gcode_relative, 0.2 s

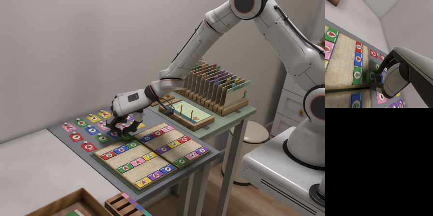R 692 216 33, 27 0 -96, 47 87 13, 0, tips 24 51 155, 26 78 157, 9 64 89, -14 61 79, -31 59 72. Base. Camera -253 1001 825, 60 -64 -48, -69 -72 9

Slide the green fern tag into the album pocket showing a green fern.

G91 G1 X-1.3 Y1.6 Z-3.9
M100 (thumb) -0.9 -5.0 2.0
M100 (index) -1.0 4.0 2.0
